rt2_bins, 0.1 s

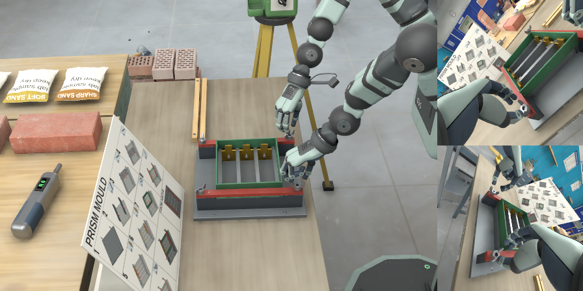R 449 -99 112, 0 0 -100, 66 75 0, 21, tips 12 22 104, 20 56 105, 6 56 105, -8 34 55. L 445 106 112, 0 -2 -100, -100 -5 0, 21, tips 13 -23 104, 19 -56 105, 5 -56 105, -8 -34 55. Base. Camera 582 1163 1065, 4 -78 -63, -100 -1 -5

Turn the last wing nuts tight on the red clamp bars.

0 129 128 128 128 128 167 189 128 128 128 128 128 128 128 128 128 128 128 128 128 127 127 127 127 167 188 128 128 128 128 128 128 128 128 128 128 128 128 128 128 128
